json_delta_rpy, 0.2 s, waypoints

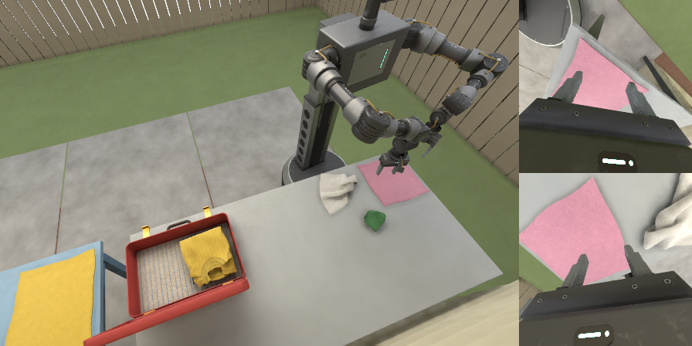R 492 -72 123, 0 -1 -100, -42 -91 1, 66. L 457 165 112, 7 -19 -98, 96 27 1, 79. Base. Camera 855 -908 1146, -52 24 -82, 46 89 -3

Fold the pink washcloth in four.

{"right": {"position": {"x": 12.3, "y": -4.0, "z": -1.1}, "rotation": {"roll": -0.1, "pitch": -0.5, "yaw": -9.3}, "grip": 0.57}, "left": {"position": {"x": 19.1, "y": -4.8, "z": -0.3}, "rotation": {"roll": 2.3, "pitch": 0.5, "yaw": -1.8}, "grip": 0.69}}
